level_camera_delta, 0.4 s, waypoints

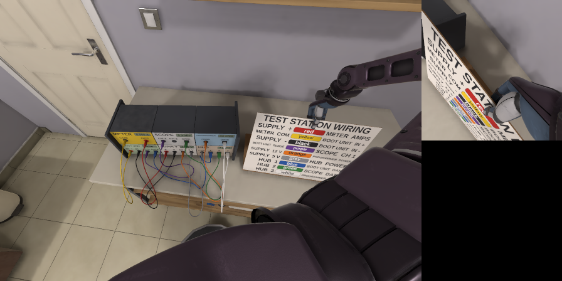R 364 489 371, 1 87 -49, -2 49 87, 0, tips 12 33 104, 16 43 104, 3 42 106, -10 40 101, -23 42 91. Base. Head -21 58. Camera 1555, 0 85 53, 100 0 0

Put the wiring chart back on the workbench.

R500502500500500500500t500528485i500482490m500493497r500499500l500500500 B500500500
